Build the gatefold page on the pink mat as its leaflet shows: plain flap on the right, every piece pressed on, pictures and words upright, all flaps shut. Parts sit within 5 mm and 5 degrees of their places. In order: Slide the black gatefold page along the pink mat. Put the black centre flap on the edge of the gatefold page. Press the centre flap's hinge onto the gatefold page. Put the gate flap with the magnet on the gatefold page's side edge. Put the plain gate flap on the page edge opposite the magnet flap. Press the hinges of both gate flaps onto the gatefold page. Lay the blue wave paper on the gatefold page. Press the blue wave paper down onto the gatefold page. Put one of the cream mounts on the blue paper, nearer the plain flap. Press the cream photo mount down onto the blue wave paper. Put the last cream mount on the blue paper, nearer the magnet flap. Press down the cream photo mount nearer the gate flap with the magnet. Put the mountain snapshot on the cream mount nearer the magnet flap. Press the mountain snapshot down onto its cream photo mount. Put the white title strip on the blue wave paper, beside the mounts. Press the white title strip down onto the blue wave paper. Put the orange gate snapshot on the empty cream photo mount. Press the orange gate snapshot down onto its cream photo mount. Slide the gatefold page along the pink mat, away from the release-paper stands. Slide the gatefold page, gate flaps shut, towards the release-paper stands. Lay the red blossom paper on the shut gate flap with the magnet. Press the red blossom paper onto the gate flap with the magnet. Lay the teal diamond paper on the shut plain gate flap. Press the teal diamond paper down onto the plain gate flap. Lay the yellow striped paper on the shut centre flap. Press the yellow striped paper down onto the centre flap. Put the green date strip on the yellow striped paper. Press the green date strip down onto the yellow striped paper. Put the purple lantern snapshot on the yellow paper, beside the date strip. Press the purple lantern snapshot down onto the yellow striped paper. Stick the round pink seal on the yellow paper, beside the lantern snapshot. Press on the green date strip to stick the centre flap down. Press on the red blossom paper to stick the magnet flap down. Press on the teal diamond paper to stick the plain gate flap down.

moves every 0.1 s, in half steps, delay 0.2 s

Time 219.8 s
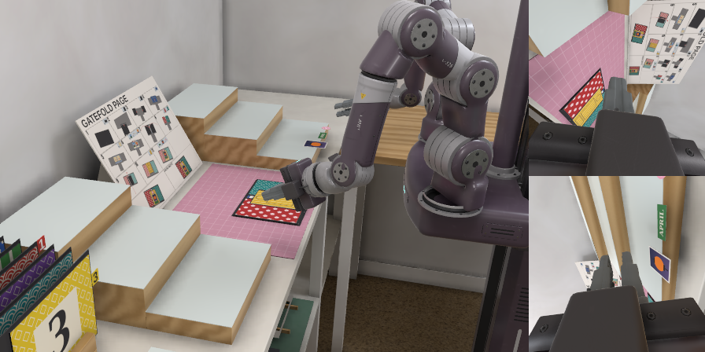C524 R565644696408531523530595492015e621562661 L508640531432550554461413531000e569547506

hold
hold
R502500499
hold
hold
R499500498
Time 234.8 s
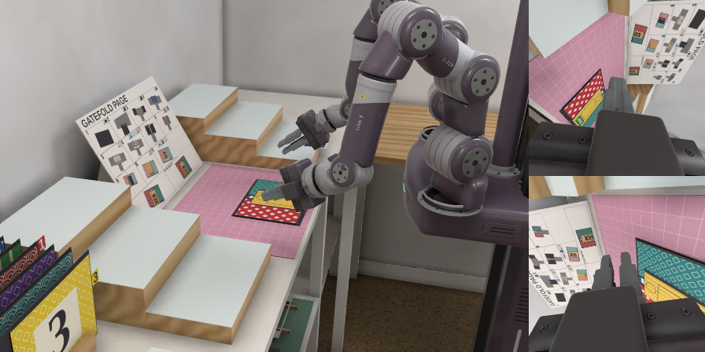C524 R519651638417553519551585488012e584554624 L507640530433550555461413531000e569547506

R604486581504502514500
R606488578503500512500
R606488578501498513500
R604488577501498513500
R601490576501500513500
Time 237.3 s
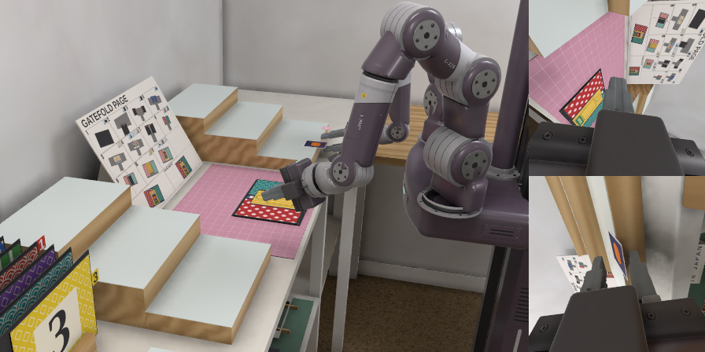C524 R552666679407528523527596494032e607582667 L508640530432550554461413531000e570547507

hold
hold
R501498497
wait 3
R499500498500500500468
hold
hold
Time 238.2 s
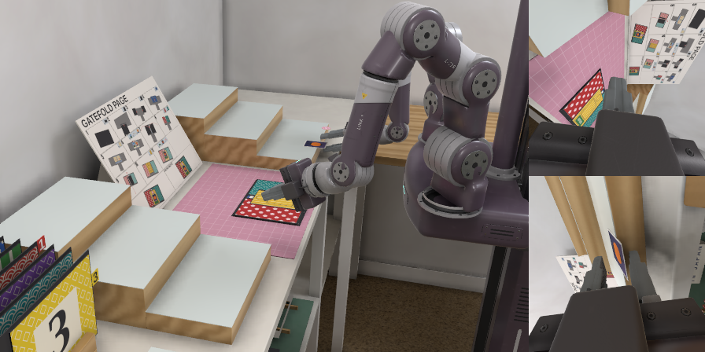C524 R552666679407528523527596494015e606582667 L508640530432550554461413531000e570547507

R502496499
R500494500
R500492500
R496484500
R492476501
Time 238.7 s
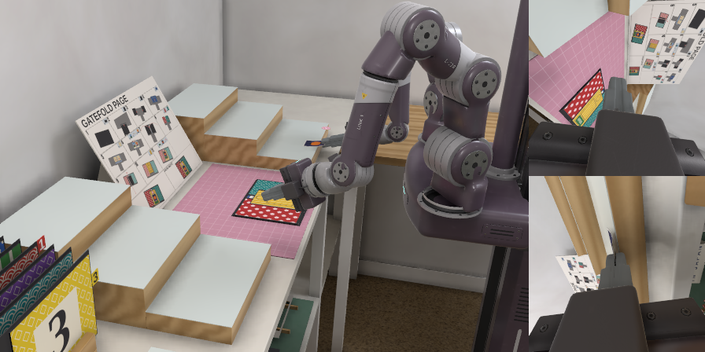C524 R552666679407528523527596494000e606581667 L508640530432550554461413531000e570547507

R493464499
R498452495
R497446477499500498500
R489450455498500496500
R466460434499502492500
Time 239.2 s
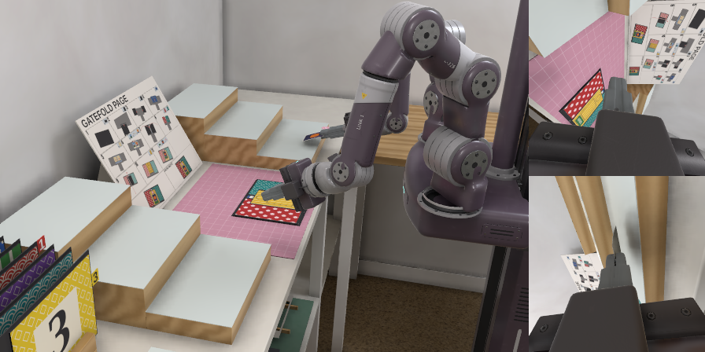C524 R551656677407529523528596493000e606571661 L508640531432550554461413531000e570547507

R438474420496502486500
R417484412495502483500
R409488409495502483500
R411488406496500482500
R415490406496500480500
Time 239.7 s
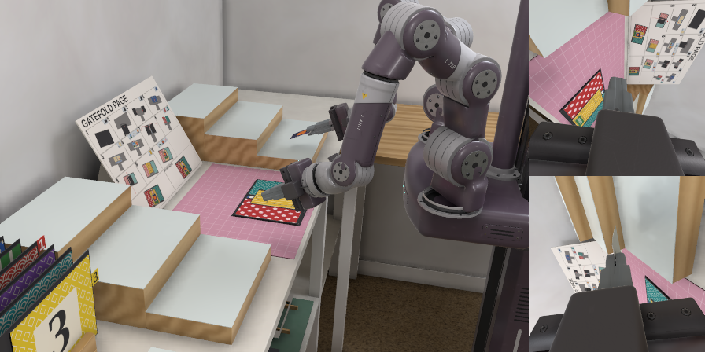C524 R534650657412540524539591489000e590558639 L507640530432550554461413531000e570547507

R424498398494494476500
R437510386493482468500
R456520381491474460500
R473526379492470453500
R484524380493468449500
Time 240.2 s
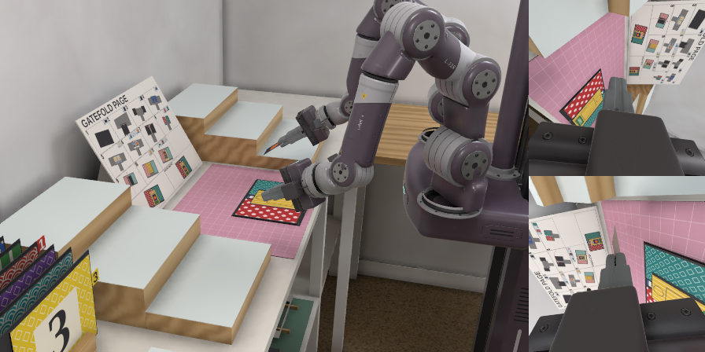C524 R515651629423562514561578490000e584551617 L507640530432550554461413531000e570547507

R496520386495468443500
R503510398497472443500
R509502411501476443500
R511498430501490454500
R506498460501508467500
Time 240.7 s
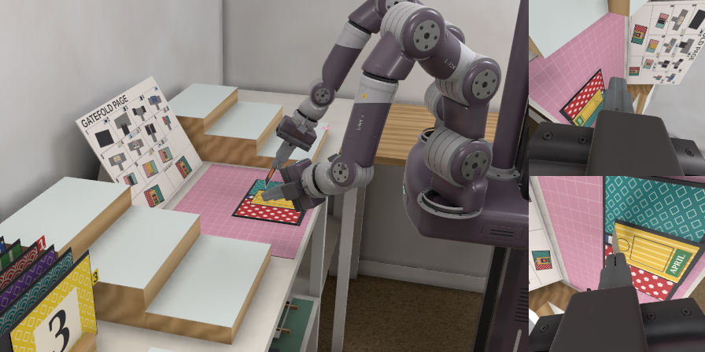C524 R514656601460592497592540506000e580548606 L507640530432550554461413531000e570547507

R498504490500528480500
R493510510500542491500
R492510517499542498500
R495508513501534502500
R497504508501520502500
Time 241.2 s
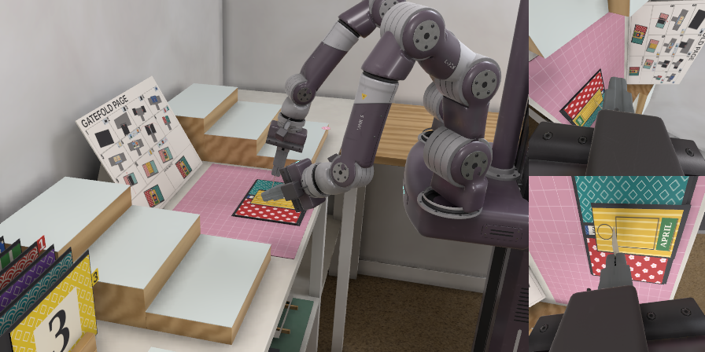C524 R513657597477597504596524483000e575552602 L507640530432550554461413531000e570547507

hold
hold
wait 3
R502498504
hold
R503498503
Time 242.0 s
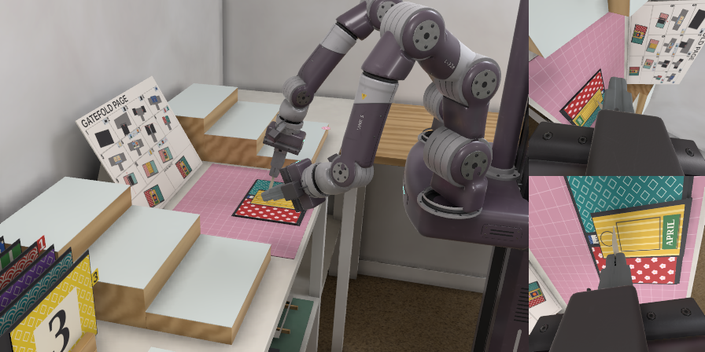C524 R512658597477597506594524475000e574553602 L507640530432550554461413531000e570547507

hold
hold
R504512500
R508526499
R520530496
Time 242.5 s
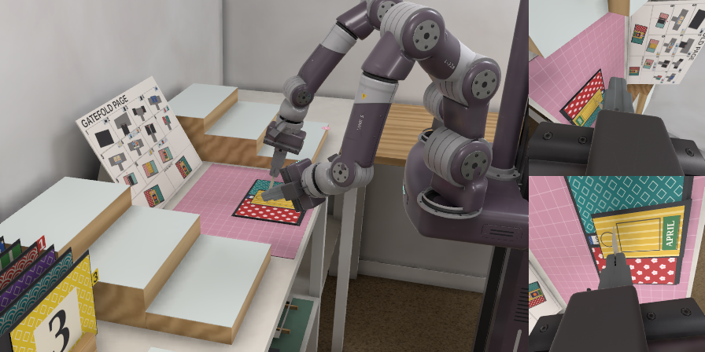C524 R513659598476597506594524475000e574553602 L507640530432550554461413531000e570547507

R530524493
R534522494
R528520494
R521520497
R513516499
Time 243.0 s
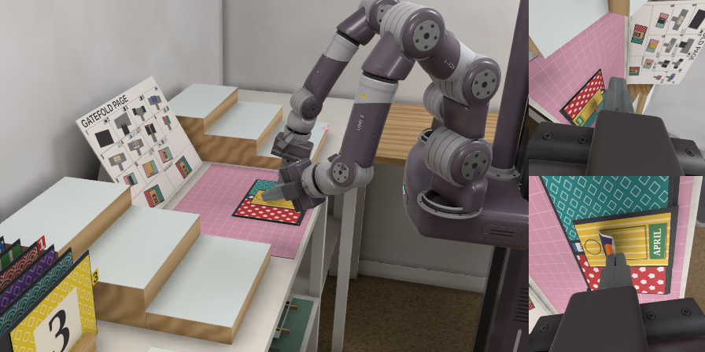C524 R519666596476597506594524475000e574555600 L508640530432550554461413531000e570547507

R509508500
R504500500
hold
hold
R504502498
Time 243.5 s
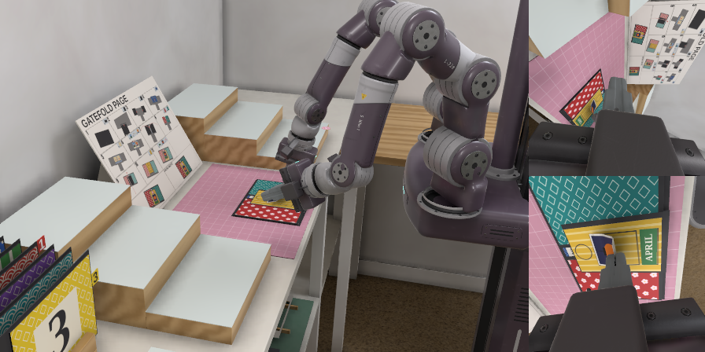C524 R520668596477597506594524475000e573555600 L507640530432550554461413531000e570547507

R505506498
R508510499
R508514499
R506514499
R504512500
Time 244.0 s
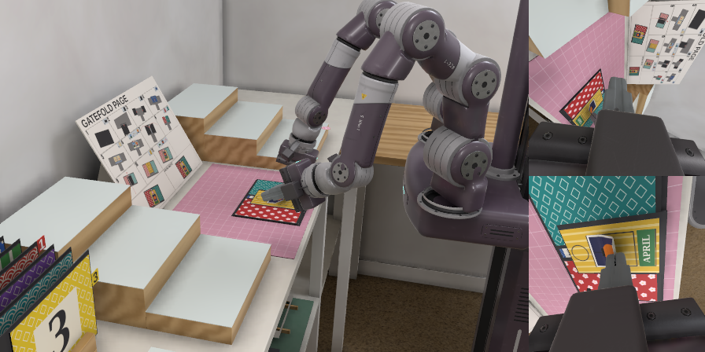C524 R521670595477597506594524475000e573557599 L507640530432550554461413531000e570547507

hold
R503502501
hold
hold
R503498501500502500512
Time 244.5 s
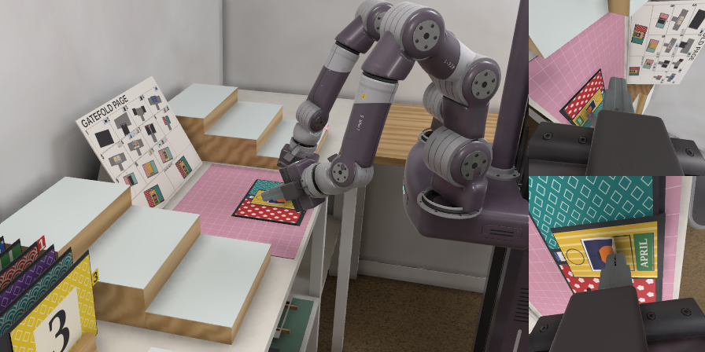C524 R522672595477597506594524475000e572558599 L507640530432550554461413531000e570547507

hold
hold
hold
R503498501
R511502500499500492500
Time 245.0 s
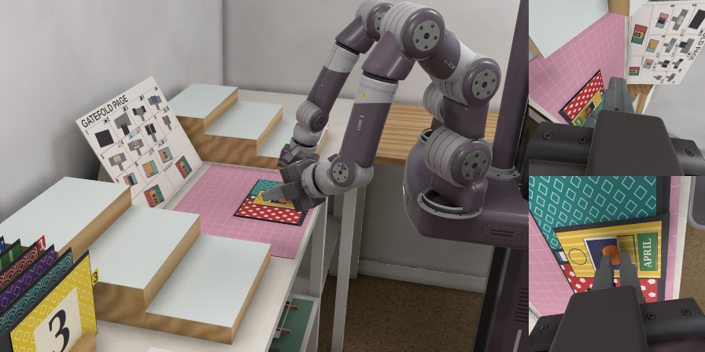C524 R522672595477597506594524474012e572558599 L507640530432550554461413531000e570547507

R520506496496500482500
R522510495493500475500
R518510496492500473500
R512508497491500474500
R505508498492500477500
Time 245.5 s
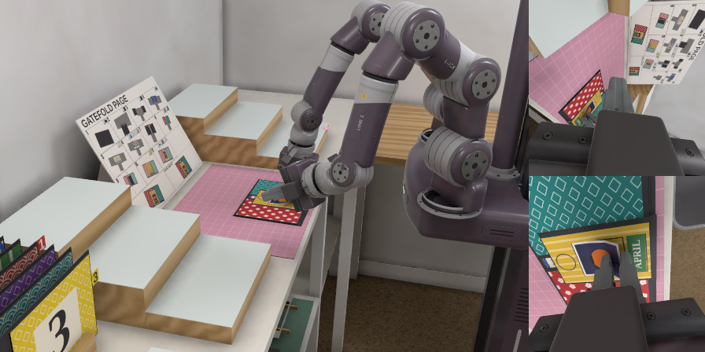C524 R525674594492600503596508474013e568560600 L507640530432550554461413531000e570547507

R504508498494500487500
R503508501
R503504503500500500500
hold
hold
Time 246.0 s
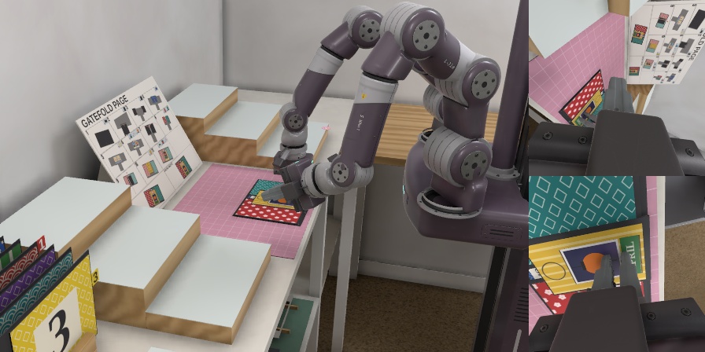C524 R526676594503600499596497474013e565563601 L508640530432550554461413531000e570547507

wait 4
Re483496496
hold
R503504501499500498500
R503506501500500496500
R503508501500502496500
hold
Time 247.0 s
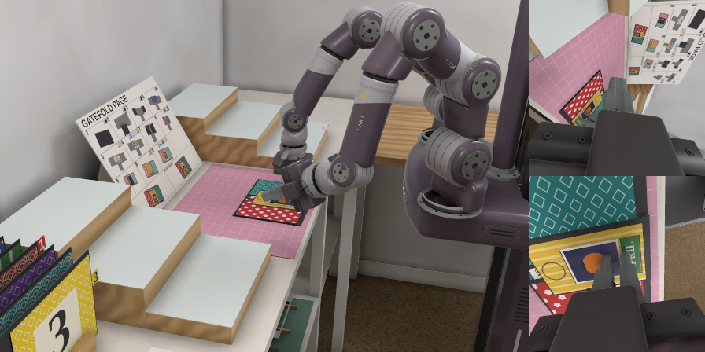C524 R526676594504600499596496474012e564563601 L508640530432550554461413531000e570547507

R503508503499500498500
hold
R503502503
R503492503
R484484507
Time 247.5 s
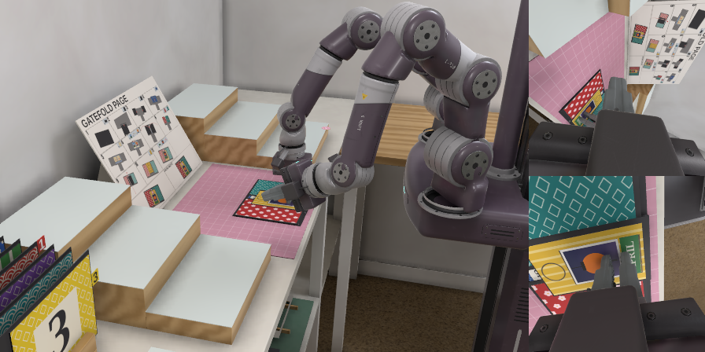C524 R526676594505600498596494473012e564563601 L508640530432550554461413531000e570547507

R447486519
R437496521
R462508512
R489512505
R503514501
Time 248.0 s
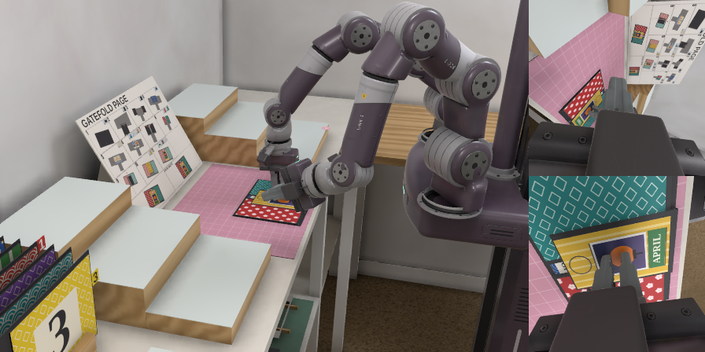C524 R516675597506600499596493473012e560567603 L507641530432550554461413531000e570547507

R504510500
R504508500
hold
hold
R504508500502500504500
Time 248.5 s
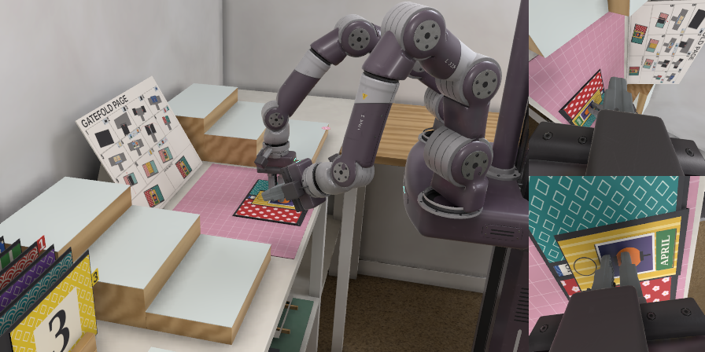C524 R515676597505600499596495473012e560568603 L508640530432550554461413531000e570547507

R505508502505500515500
R505508502505500522500
hold
R504498500
R504478500
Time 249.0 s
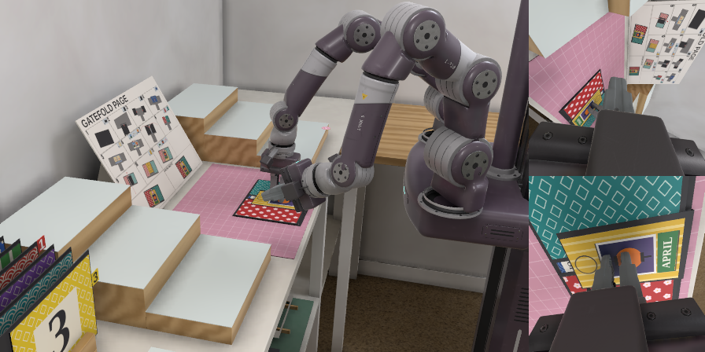C524 R515676597494600501596506473012e563565602 L508640530432550554461413531000e570547507

R503464503500496500500
R503462507501486502500
R503466512501474506500
R502462519501460513500
R497462528501460522500
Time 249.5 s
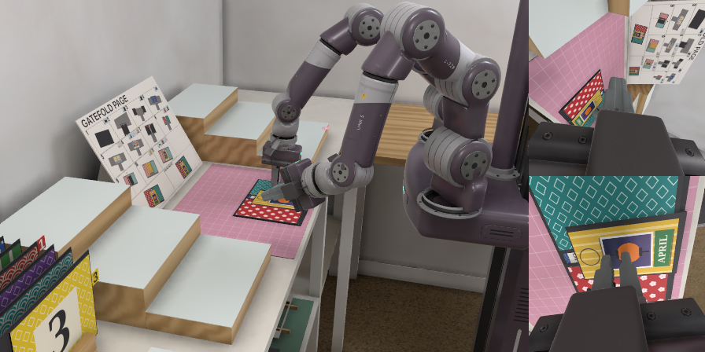C524 R516669598492600501598508483012e566560603 L508640530432550554461413531000e570547507

R492476536502474534500
R489490544503490540500
R492496536498500536500
R494496536500506530500
R495498537502510530500
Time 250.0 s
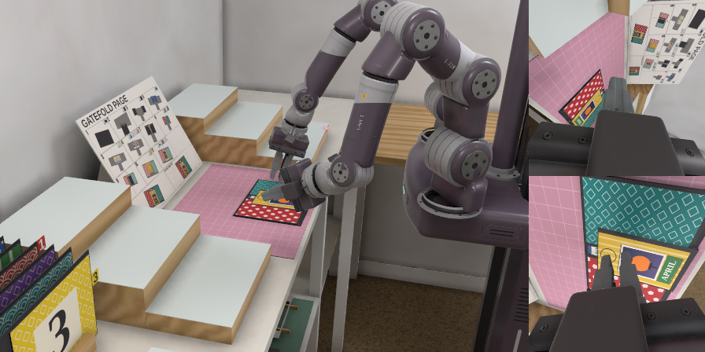C524 R513664607465594499594535502012e574553609 L508640530432550555461413531000e570547507

R495496544502512534500
R498486564504516544500
R506476583506520552500
R514466596508526558500
R525462601508526553500
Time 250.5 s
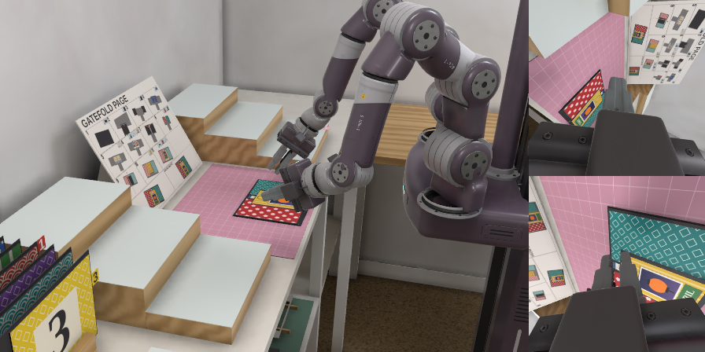C524 R512661621435576507575565493012e577554615 L507640530433550555461413531000e570547507

R539460608510524548500
R552466608508520538500
R565478609507512525500
R573486610505504515500
R578492608502500510500
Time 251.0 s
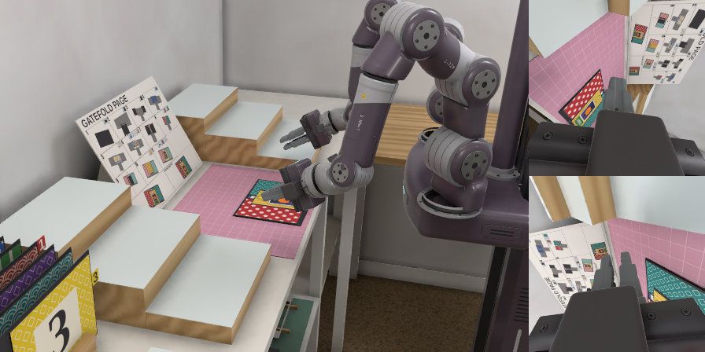C524 R523652648415546524545589488012e583558630 L507640530433550555461413531000e570547507

R578494608501500508500
R577494606501500508500
R577492606501500506500
R578492608502500505500
R578492608503500507500
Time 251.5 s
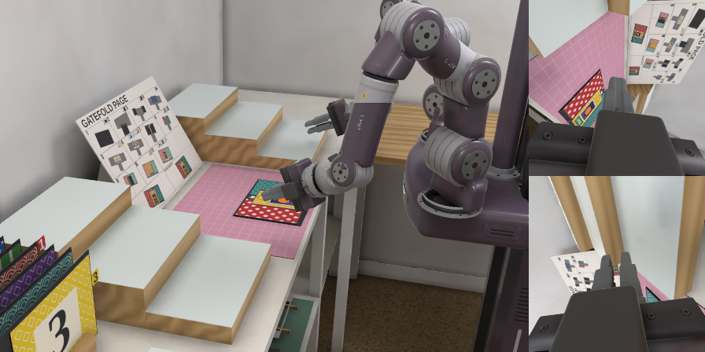C524 R543651676411539523538592490012e601560653 L508640530433550555461413531000e570547507

R575492607501500508500
R575492607501500508500
R575492607502498505500
R570492594502500505500
R554494572502500504500
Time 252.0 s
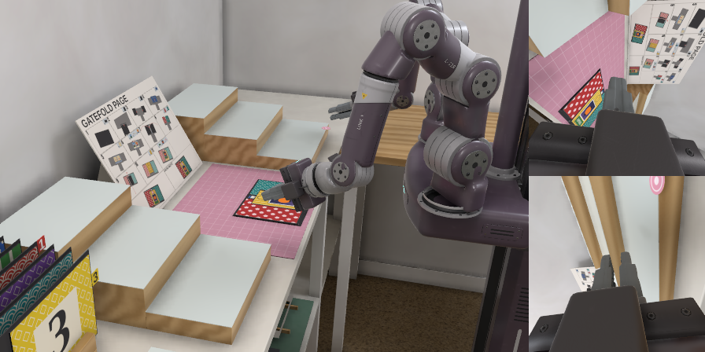C524 R563649704408533522532594492012e619565668 L508640531433550555461413531000e570547507

R534496546
R513496520
Re501494522
Re499492522
Re498494521
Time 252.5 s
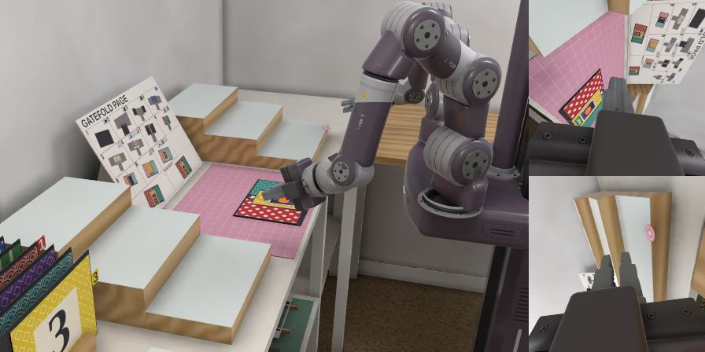C524 R572648715408531522531595492012e626568672 L508640531432550554461413531000e570547507

R499498498501500502500
R499500498501500502516
R500512500502500504500 L498504510499504498500
R496530500503500507500 L496510526497510499500
R490556502504502514500 L492518552496522500500
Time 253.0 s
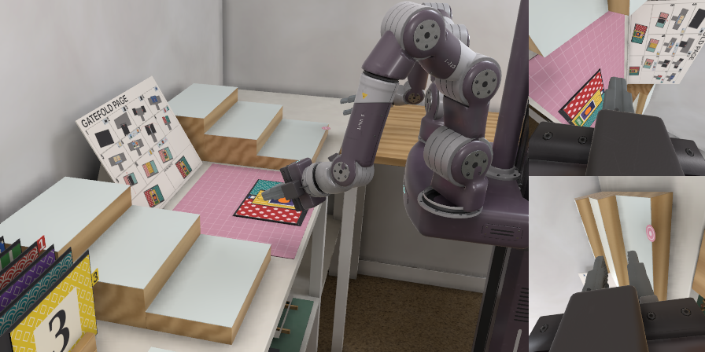C524 R571649715407530522529595493028e625570673 L508641531433550555461414532000e569547507

R485580505504502518500 L487526576495534498500
R476578506504500518500 L485534594492542497500
R468560507504500514500 L485538600492546497500
R466534506 L486538602492548497500
R467512506 L484536599492548497500
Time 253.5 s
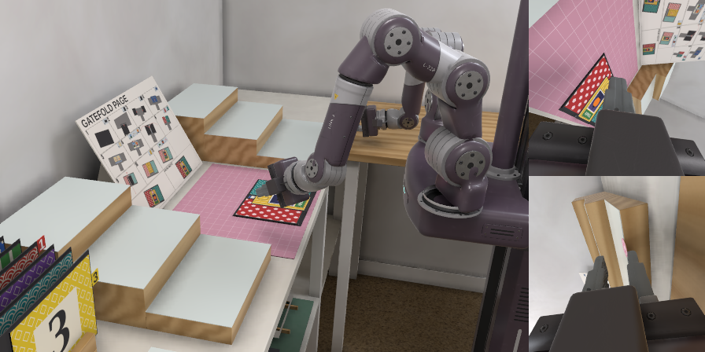C524 R566666717404517523516599496028e623592681 L504648552453555569472417547000e558553514

R475500502 L486536598492548497500
R486498502 L487538600492548497500
R494498501 L486538602492548497500
L487536600493548499500
R501496497501500502500 L487534593493546499500
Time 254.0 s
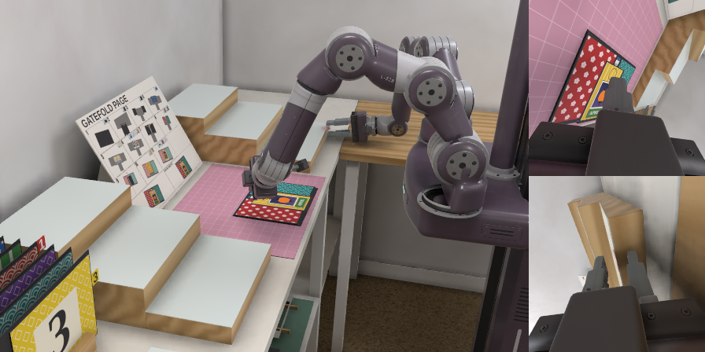C524 R560668718404516523516599496028e619594682 L500659578488562577493422562000e543564528

L487532584493542499500
L490524566495530498500
L495516544497520499500
L499506522498510501500
hold
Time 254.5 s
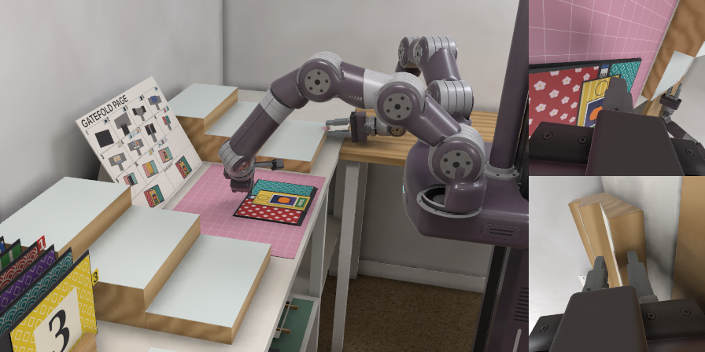C524 R560668718404515523515599496028e619594682 L496667598514567573512426566000e535579541

L499498498
hold
hold
hold
hold
R500496496
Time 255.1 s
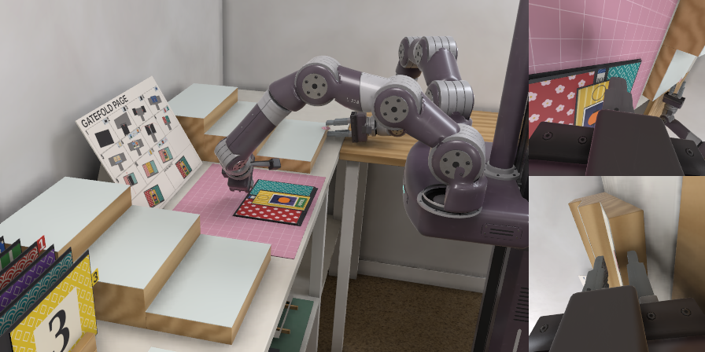C524 R560668718404515523515599496028e619594682 L496667599515567573513426566000e535580541

hold
hold
hold
R503498497500500500479 L502506505
L506518513
R501492497 L507526516
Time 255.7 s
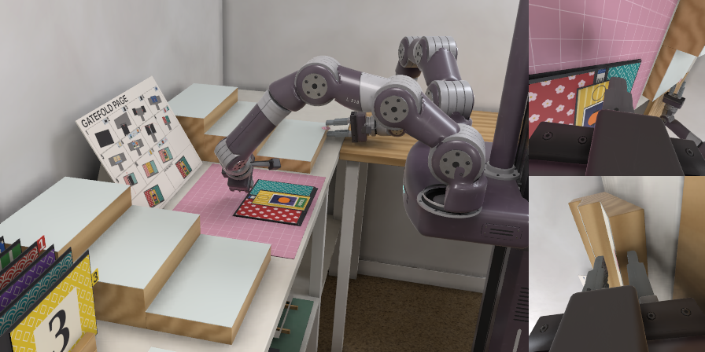C524 R560668718404515523515599496021e618594682 L496667600515567573513426566000e534580542

R501488497 L506528515
R501482497 L506526508
R501476497 L503520501
R501470497 L502516495
R501466497 L503510492
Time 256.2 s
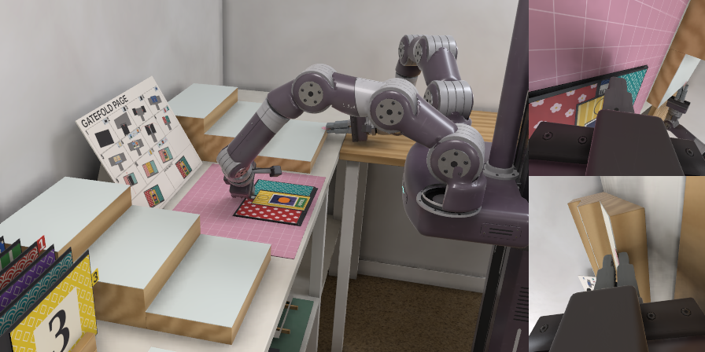C524 R560667718404517523516599495009e619592681 L497675604515567572513426566000e533586544

R501464497 L503504492
R504484494
hold
hold
hold
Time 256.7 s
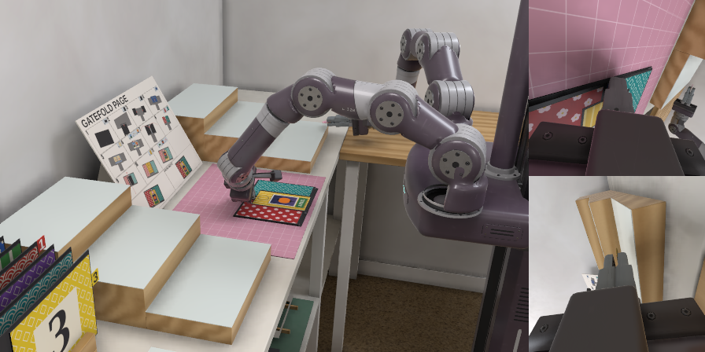C524 R560662718404516523515599496005e619589680 L497676603515567573513426566000e533587544

hold
R501498497500500500495 L499502503
R501496497 L496502506
R499490498 L491502510
R499480498 L489502514
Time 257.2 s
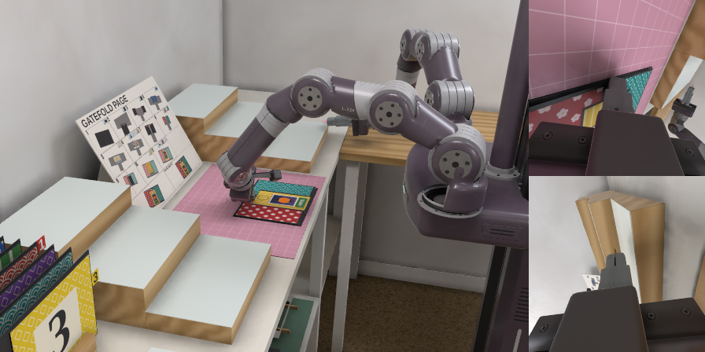C524 R560662718404515523515599496000e619589680 L497676603515567573513426566000e533587544

R505466496 L488502512
R510454487 L489500509
R505456463501500497500 L493500505
R496464436499500494500 L497498503
R471478410498500490500 L498486501
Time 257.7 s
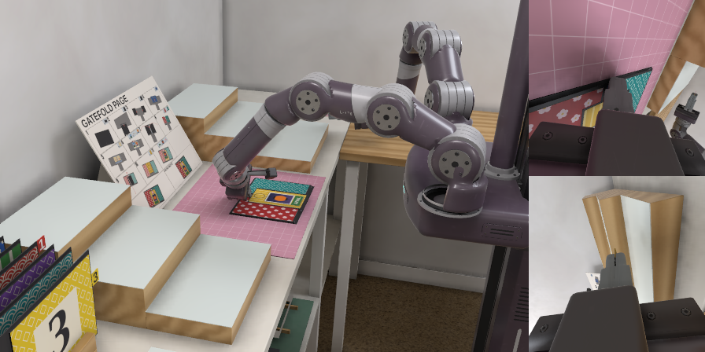C524 R561654715404516524516599496000e619580677 L494676606515567573513426566000e532590546

R446490393496500486500 L499470498
R432498386495500485500 L501464487
R431500384495500485500 L503464472
R432500381495500485500 L508456448503494501500
R432498381495500485500 L512444427504488500500
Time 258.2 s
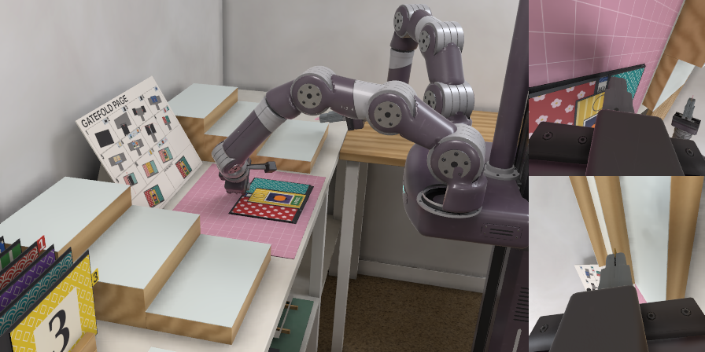C524 R548652689407528525527596493000e606567664 L494670604514567573513426566000e533584544

R433498383495502485500 L513444407504480500500
R431498384495502485500 L517448394506472499500
R433500383495500485500 L520454386509466500500
R434500385496500482500 L520458386509464500500
R432504386496496480500 L520460386507464501500
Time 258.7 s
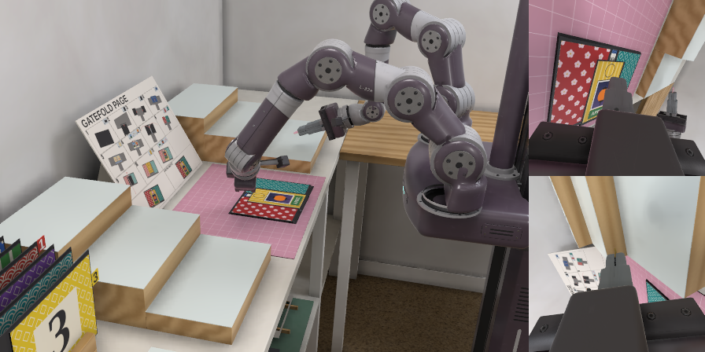C524 R529652658413542525540591488000e586559639 L497657580497563578500422563000e541566528

R433508383493490475500 L520460386507464501500
R438518383491480465500 L520460386509464500500
R442522383491474456500 L521460388509464500500
R448522387490470448500 L520460391507466501500
R457518397494472446500 L518466402506470499500
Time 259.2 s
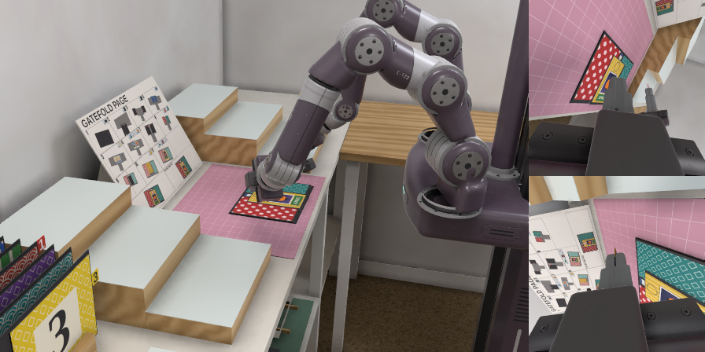C524 R511656628426566513565575490000e578553617 L503646550470556577482417553000e553554511

R470508417495476450500 L511476432504478500500
R481500436497482458500 L506486460502488499500
R485496450498486461500 L505490476502492499500
R482494453499494463500 L505492487
R482494460500506465500
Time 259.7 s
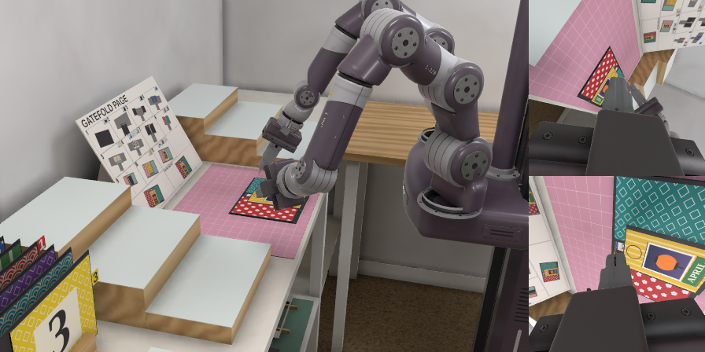C524 R503658607459591499591541502000e573553609 L505641534457553573473415546000e561549503

R480498480499522478500
R479506503499538494500
R484508514501540502500
R488506512502530504500
R494502507502516504500
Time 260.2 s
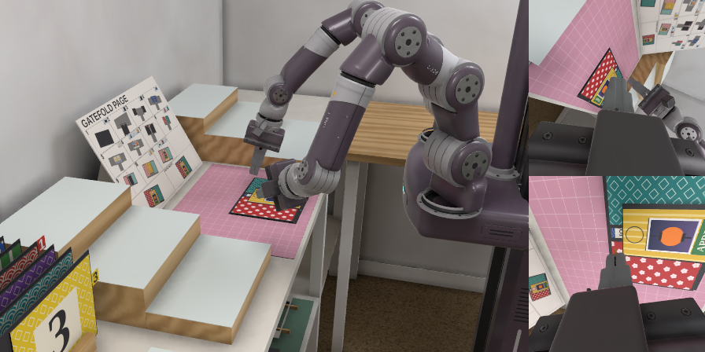C524 R498659603474596505595526482000e566559604 L505640533456553573472415545000e562549503

R499498503499506503500
hold
hold
hold
hold
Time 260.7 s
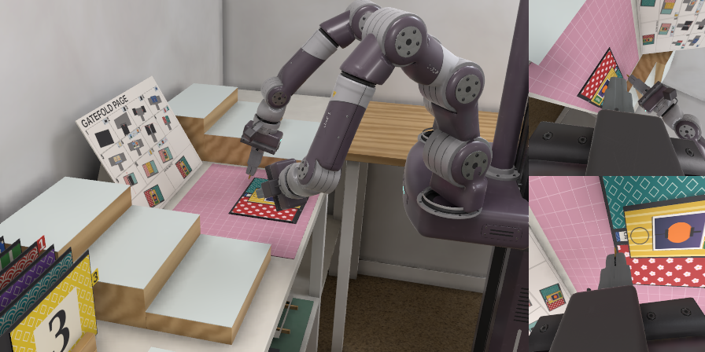C524 R497659603473596507593528474000e566559604 L505640533456553573472415545000e562549503

R502500504
R504500505 L503498503
hold
L503498503
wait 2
R507514501502500504500
R515532500503500507500
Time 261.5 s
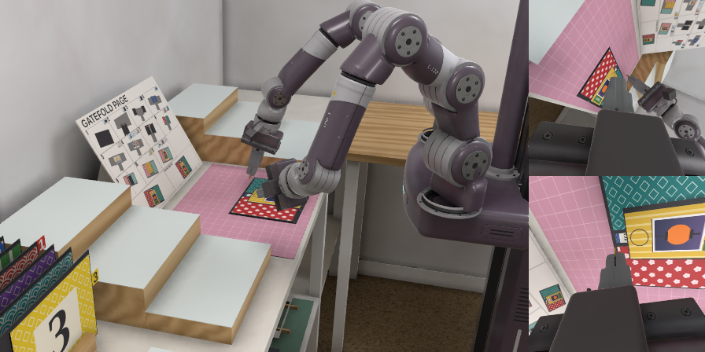C524 R497660604473596507593528475000e566559604 L506640533456553573472415545000e562549503

R519544498504502509500
R521546497502502510500
R516536497
R509520500
R503508501
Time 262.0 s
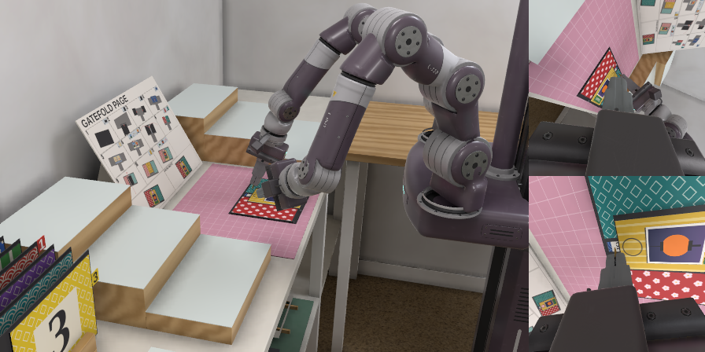C524 R501669603467594510591534474000e565563603 L506640533456553573472415545000e562549503

hold
hold
hold
R503498501500500500516
hold
